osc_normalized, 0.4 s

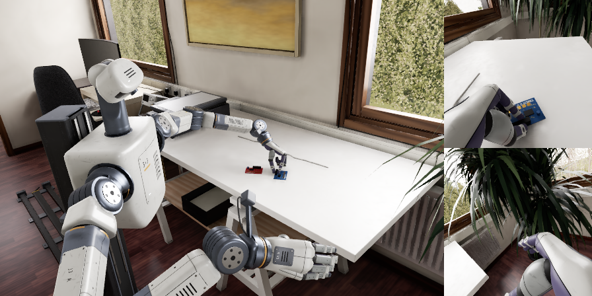R 565 -257 995, 31 76 -57, 94 -35 5, 96, tips 15 -12 123, 21 106 124, 4 106 125, -13 107 122, -28 104 102. L 516 516 758, -7 -46 -88, -99 16 -1, 0, tips 15 -33 125, 16 -54 126, 6 -44 74, -10 -40 66, -22 -39 59. Base. Camera 493 -858 1526, -15 89 -42, 99 13 -7

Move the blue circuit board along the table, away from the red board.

[0.000, 0.000, 0.000, 0.000, 0.000, 0.000, -1.00, 0.000, 0.000, 0.000, 0.000, 0.000, 0.000, 0.000, 0.000, 0.000, 0.000, 0.000, 0.000, 0.000, 0.000, 0.000, 0.003, -0.008, 0.065, 0.000, 0.000, 0.000, 1.00, 0.006, -0.038, -0.012, 0.013, 0.035, -0.014, 0.000, -0.001, -0.032, 0.005, 0.001, -0.028, 0.004, -0.003, -0.020, 0.000, 0.000, 0.000]
